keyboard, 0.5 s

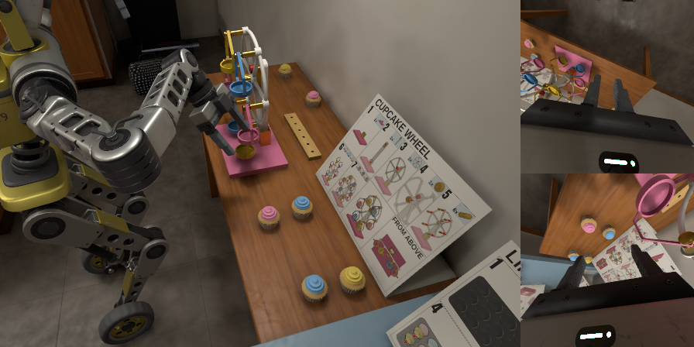R -58 532 672, 54 83 -11, 35 -10 93, 82. L -411 396 1106, 30 94 -16, -32 26 91, 24. Base. Camera 768, 0 70 72, 100 0 0

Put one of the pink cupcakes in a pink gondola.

R> d19 f97 s35 k8 e13 l8
